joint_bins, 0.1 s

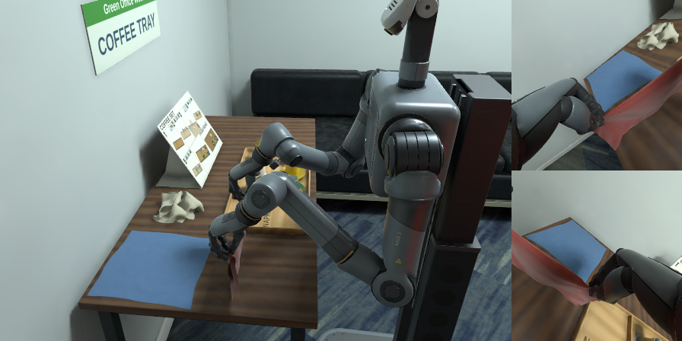R joints 13 13 -43 121 -5 -93 44, 481 -19 178, -1 4 -100, 100 9 0, 0, tips 16 37 124, 24 51 125, 6 51 125, -13 47 121. L joints -4 14 -12 133 6 -89 19, 473 217 179, 0 -5 -100, -100 2 0, 0, tips 17 -38 123, 24 -51 125, 6 -52 124, -13 -48 121. Torso joints 731. Base. Camera 260 1018 868, 15 -86 -49, -99 -16 -2

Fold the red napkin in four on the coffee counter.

131 127 130 122 130 131 127 0 128 128 128 128 128 128 128 128 128 128 128 128 132 128 129 122 129 130 128 0 128 128 128 128 128 128 128 128 128 128 128 128 128 128 128 128
